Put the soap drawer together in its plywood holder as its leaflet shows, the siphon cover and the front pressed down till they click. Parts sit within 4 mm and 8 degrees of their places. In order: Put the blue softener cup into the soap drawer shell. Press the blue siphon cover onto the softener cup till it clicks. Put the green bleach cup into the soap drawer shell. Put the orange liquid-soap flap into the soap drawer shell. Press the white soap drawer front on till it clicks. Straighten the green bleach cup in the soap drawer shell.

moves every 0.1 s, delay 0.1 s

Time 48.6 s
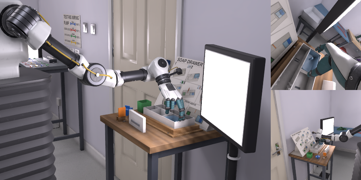C514 R545621612500600500550500413084t515498624i523597626m506597625r490540566l478539560e458576602

R483485512500481500500t500513500i500489500m500487500
R476492518500473500500t500513500i500489500m500488500
R473496520500469500500t500511500i500489500m500488500
R471498521500467500500t500510500i500488500m500488500
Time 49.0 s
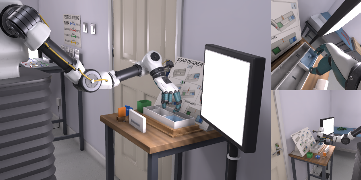C514 R540615616500600500568500427053t515513624i523582626m506581625r490540566l478539560e451583600

R471498521500466500500t500509500i500488500m500488500
R471499521500466500500t500509500i500488500m500493500
R472499521500467500500t500508500i500494500m500495500
R472499521500467500500t500503500i500496500m500497500
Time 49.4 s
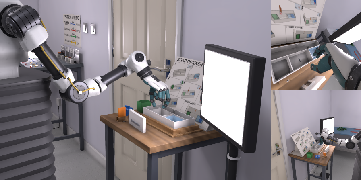C514 R529615624500600500594499466028t515525624i523568626m506567625r490540566l478539560e439593596

R472498521500467500500i500498500m500499500
R471499521501467500500t500505499i500495499m500497499r500500499l500500499
R471498521501467500500t500500499i500499500m500499500r500500501l501500500
R472498521500466500500t500501500r500500501
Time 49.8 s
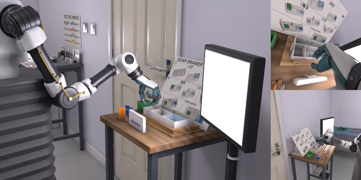C514 R518615633501600500599499512020t515529624i523563626m506564625r490540566l478539560e429598593

R472498521500467500500r500500501
R473499520500469500500
R476499518500471501500
R481499514500477501500
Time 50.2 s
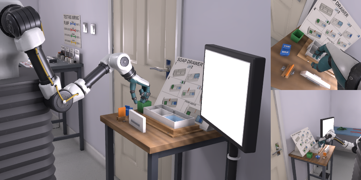C514 R507615641501600500584499555018t515530624i523563626m506564625r490540566l479539560e424600592

R487499510500485500500
R493499505501493500500
hold
hold
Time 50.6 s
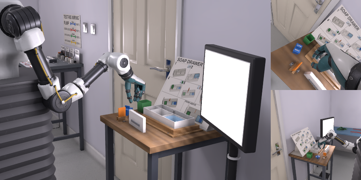C514 R501615646501600500568499573018t515530624i523563626m506564625r490540566l479539560e423600592

hold
B500500505
B500499519
R499499501 B500498537
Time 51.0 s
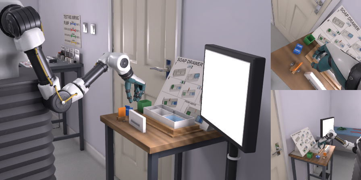C514 R501615646501600501568499573018t515530624i523563626m506564625r490540566l479539560e424600592

B500498549
B501498550
B501498541
B500499524
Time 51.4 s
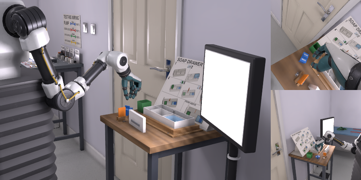C514 R496615662501600501558499581018t515530624i523563626m506564625r490540566l479539560e426600598

hold
hold
hold
hold
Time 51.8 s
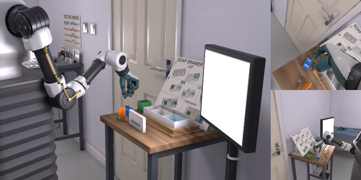C514 R494615667501600501555499584018t515530624i523563626m506564625r490540566l479539560e426600600

hold
R499501500
R499510501
R500520501499500500500
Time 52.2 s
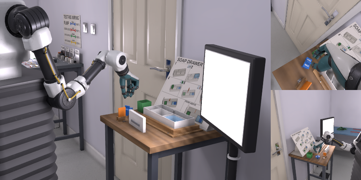C514 R494615667500600501555499584018t515530624i523563626m506564625r490540566l479539560e426600600

R500524501
R500520500499499500500
R500517500
R499514500500500500500t500505500i500494500m500495500
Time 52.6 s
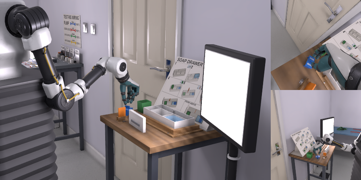C514 R494624667500600500554500584018t515530624i523563626m506564625r490540566l479539560e425601598

R499509500
Rt500505500i500493499m500495500
R499499500t500504500i500493499m500495500
Rt500504500i500494500m500495500
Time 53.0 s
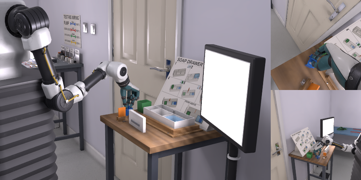C514 R494628667500600500554500584008t515535624i523557626m506559625r490540566l479539560e424601597

Rt500504500i500495500m500495500
Rt500499500i500501500
Rt501509497i499496498m500496498r500500499l500500499
Rt502517494i498492497m500494496r500500497l500500497
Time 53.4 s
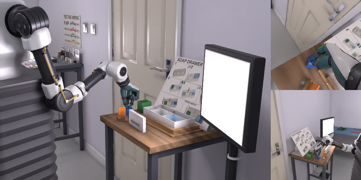C514 R494628667500600500554500584004t515535625i524553626m506555626r490540566l479539560e424601597

Rt502523491i497489496m499492495
Ri497489495r500500497l501500497
R499497500i497488495m499490495r500500497l501501497
R501489498r500500497
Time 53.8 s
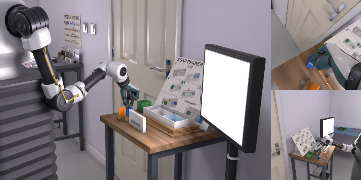C514 R494628667500600500554500584001t515538624i523553626m506554625r490540563l479539557e424601597

R505478494500502500500r500500497l500500498
R514467485500504500500m500491495r500500497l500500498
R522462475500506500500
R531465466500508500500
